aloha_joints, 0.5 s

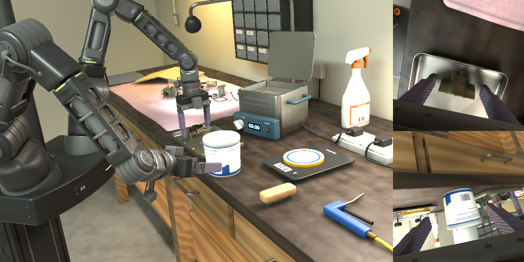R joints -7 34 -17 116 77 59 -147, 509 -5 80, 19 90 -38, -98 21 1, 110. L joints -27 5 -59 127 -19 42 -62, 348 397 21, 0 0 -100, 69 72 0, 87. Torso joints 539. Camera 913 -973 537, -36 87 -33, 93 34 -11
[-0.466, 0.085, -1.021, 2.212, -0.340, 0.728, -1.073, 0.79, -0.124, 0.595, -0.302, 2.025, 1.345, 1.037, -2.567, 1.00, 0.539]

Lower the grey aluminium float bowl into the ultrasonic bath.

[-0.465, 0.086, -1.020, 2.212, -0.338, 0.728, -1.075, 0.46, -0.124, 0.596, -0.302, 2.024, 1.345, 1.037, -2.566, 1.00, 0.539]
